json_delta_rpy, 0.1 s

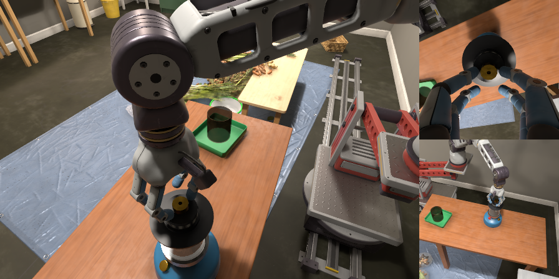R 762 -555 973, -1 -1 -100, 94 -33 0, 33, tips 19 -25 147, 18 25 146, -18 24 146, -18 -24 147. Camera 956 -406 1337, -67 -28 -69, -40 92 1

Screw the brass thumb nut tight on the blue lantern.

{"arm": {"position": {"x": 3.2, "y": 0.4, "z": 0.0}, "rotation": {"roll": 0.2, "pitch": 0.3, "yaw": 12.2}}}
